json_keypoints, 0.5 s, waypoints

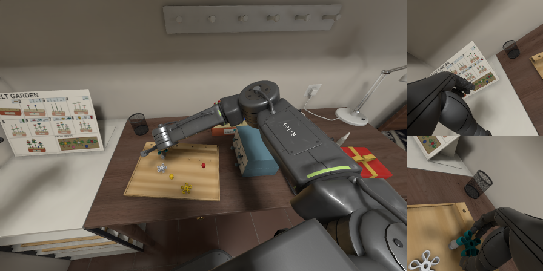R 571 -1 89, 4 0 -100, 99 14 4, 37, tips 12 14 104, 20 64 105, 5 64 105, -8 34 51, -18 34 46. L 459 336 353, 0 0 -100, -100 0 0, 81, tips 13 10 103, 18 -89 104, 3 -90 105, -11 -90 102, -24 -88 86. Base. Head -21 46. Camera 129 -27 599, 65 -25 -72, -35 -93 0
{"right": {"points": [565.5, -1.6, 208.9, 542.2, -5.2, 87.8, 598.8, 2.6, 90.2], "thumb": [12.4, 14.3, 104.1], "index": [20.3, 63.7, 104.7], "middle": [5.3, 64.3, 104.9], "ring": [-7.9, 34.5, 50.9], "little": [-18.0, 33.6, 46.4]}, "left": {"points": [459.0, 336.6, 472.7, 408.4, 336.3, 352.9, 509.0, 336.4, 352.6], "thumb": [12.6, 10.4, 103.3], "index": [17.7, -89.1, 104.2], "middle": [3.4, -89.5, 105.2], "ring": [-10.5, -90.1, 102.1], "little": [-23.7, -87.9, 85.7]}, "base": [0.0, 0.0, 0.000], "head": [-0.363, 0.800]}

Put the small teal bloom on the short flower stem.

{"right": {"points": [577.2, -135.0, 263.6, 567.6, -136.1, 142.2, 609.1, -134.6, 146.1], "thumb": [12.6, 17.8, 103.7], "index": [20.1, 62.4, 104.5], "middle": [5.3, 62.6, 104.5], "ring": [-8.0, 34.6, 50.7], "little": [-17.8, 33.6, 46.4]}, "left": {"points": [458.9, 336.8, 472.8, 408.4, 336.7, 352.8, 509.0, 336.7, 352.7]}, "base": [0.2, 0.0, 0.000]}
